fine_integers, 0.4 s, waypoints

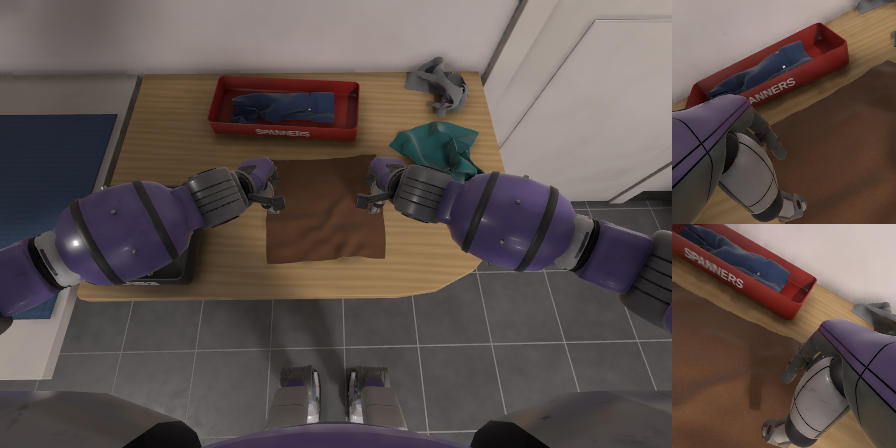R 416 -73 45, -1 18 -98, 100 2 -1, 28, tips 15 17 124, 15 76 125, 6 43 74, -10 40 66. L 413 123 48, 1 -17 -98, -100 -2 0, 27, tips 15 -18 125, 15 -76 125, 6 -43 74, -10 -40 66. Base. Head 0 66. Camera 89 0 639, 41 0 -91, 0 -100 0
41648,-7250,4475,-21018,-21448,-1786,2774,1483,1706,12430,1490,7613,12541,646,4349,7414,-1021,4032,6597,41346,12292,4841,21570,-21099,1919,2651,1521,-1799,12457,1478,-7565,12515,646,-4335,7389,-987,-4039,6592,0,0,0,-8,11526

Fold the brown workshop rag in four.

42264,-7266,1572,-20807,-21655,-1741,2744,1463,1714,12375,1483,7585,12542,645,4350,7424,-1019,4032,6607,40938,12174,1538,21793,-20857,1921,2629,1527,-1809,12458,1455,-7598,12535,643,-4357,7385,-987,-4008,6576,-3,14,1,-8,11504
